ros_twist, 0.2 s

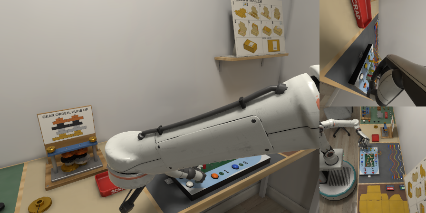R 458 -9 64, -21 -80 -56, 97 -25 1, 0, tips 25 53 155, 26 77 157, 9 63 92, -14 60 82, -31 58 74. Base. Camera 90 313 419, 84 -44 -31, -48 -88 -3

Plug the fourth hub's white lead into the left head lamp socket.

twist: {linear: {x: 0.000, y: 0.000, z: 0.000}, angular: {x: 0.00, y: 0.00, z: 0.00}}
gripper: {position: 0.000}
thumb: {thumb_x: 0.000, thumb_y: 0.000, thumb_z: 0.000}
index: {index_x: 0.000, index_y: 0.000, index_z: 0.000}
middle: {middle_x: 0.000, middle_y: -0.002, middle_z: 0.005}
ring: {ring_x: -0.001, ring_y: -0.002, ring_z: 0.005}
little: {little_x: 0.000, little_y: 0.000, little_z: 0.000}
cmd_vel: {linear: {x: 0.000, y: 0.000}, angular: {z: 0.00}}
